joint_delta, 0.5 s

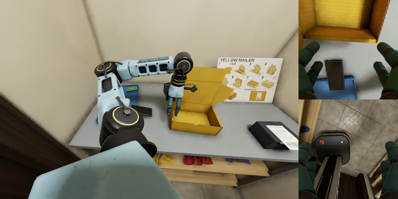R joints 128 53 -112 114 -66 90 -33, 415 -200 982, -1 0 -100, 0 -100 0, 112, tips 18 -66 131, 19 66 131, -19 66 131, -19 -66 131. L joints 68 96 -53 127 -78 104 -84, 328 379 949, -5 2 -100, -45 -89 0, 90, tips 19 53 131, 19 -53 131, -19 -53 131, -19 54 131. Torso joints 600. Base. Head 68 41. Camera 84 79 1309, 28 70 -65, 93 -37 0

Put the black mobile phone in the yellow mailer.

R500499500498500500499500t500500500i500500500m500499500r500500500 L499738366505476455306501t500500500i500500500m500500500r500500500 B500500500
